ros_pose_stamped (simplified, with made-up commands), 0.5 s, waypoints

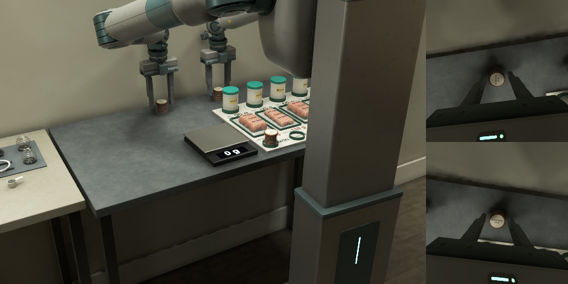R 712 -22 40, 0 0 -100, 9 -100 0, 64. L 691 216 39, 0 -1 -100, 8 -100 1, 64. Base. Camera -921 709 761, 81 -35 -47, -40 -92 -1
right_pose: {position: {x: 0.7123, y: -0.0220, z: 0.0396}, orientation: {x: -0.999, y: -0.044, z: 0.002, w: 0.001}}
right_gripper: {position: 0.0644}
left_pose: {position: {x: 0.6909, y: 0.2165, z: 0.0386}, orientation: {x: 0.999, y: 0.042, z: -0.002, w: 0.003}}
left_gripper: {position: 0.0644}
base: {forward: 0.0000, left: 0.0000, turn_left: 0.000}

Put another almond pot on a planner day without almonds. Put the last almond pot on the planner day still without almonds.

right_pose: {position: {x: 0.7123, y: -0.0228, z: 0.0308}, orientation: {x: -0.999, y: -0.044, z: 0.001, w: 0.000}}
right_gripper: {position: 0.0344}
left_pose: {position: {x: 0.6902, y: 0.2160, z: 0.0302}, orientation: {x: 0.999, y: 0.043, z: 0.001, w: 0.001}}
left_gripper: {position: 0.0344}
base: {forward: -0.0001, left: 0.0000, turn_left: 0.000}
